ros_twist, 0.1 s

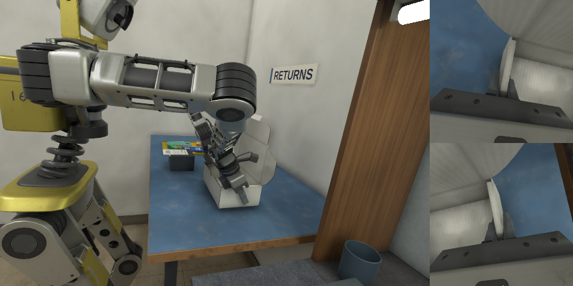R 506 -58 819, 50 3 -87, 4 -100 -1, 9. L 500 163 818, 50 3 -87, 4 -100 -1, 9. Base. Camera 217 -654 1174, 26 93 -25, 96 -25 10

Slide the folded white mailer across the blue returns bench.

right_twist: {linear: {x: 0.000, y: 0.000, z: 0.000}, angular: {x: 0.00, y: 0.00, z: 0.00}}
right_gripper: {position: 0.008}
left_twist: {linear: {x: 0.000, y: 0.000, z: 0.000}, angular: {x: 0.00, y: 0.00, z: 0.00}}
left_gripper: {position: 0.008}
cmd_vel: {linear: {x: 0.000, y: 0.000}, angular: {z: -0.21}}
